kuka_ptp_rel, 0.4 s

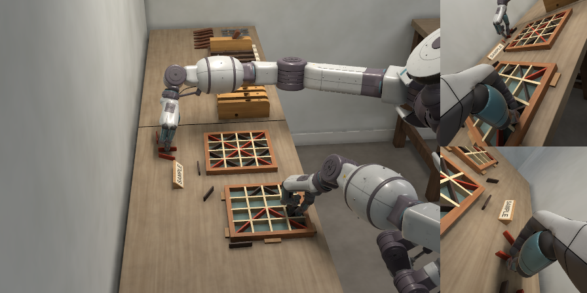R joints 121 31 -78 40 120 -73 -83, 1002 -274 30, 20 7 -98, 13 99 10, 0, tips 22 45 153, 25 73 155, 9 54 93. L joints 148 63 -117 137 61 -47 51, 597 129 28, 6 -5 -100, -81 58 -8, 0, tips 21 -46 153, 25 -70 155, 9 -55 83. Torso joints 301. Base. Camera 897 1373 1109, -5 -83 -55, -100 7 -2

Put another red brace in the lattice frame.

R: PTP_REL {A1 -0.42, A2 0.11, A3 0.23, A4 0.10, A5 -0.12, A6 0.19, A7 -0.22}
R: SET_thumb({thumb_x -0.4, thumb_y 1.6, thumb_z 0.6})
R: SET_index({index_x -0.4, index_y -4.8, index_z 0.1})
L: PTP_REL {A1 -0.02, A2 -0.08, A3 0.03, A4 0.06, A5 -0.10, A6 -0.09, A7 0.14}
L: GRIP(2.4)
L: SET_thumb({thumb_x 0.1, thumb_y 5.4, thumb_z 0.0})
L: SET_index({index_x -0.6, index_y -4.7, index_z -0.3})
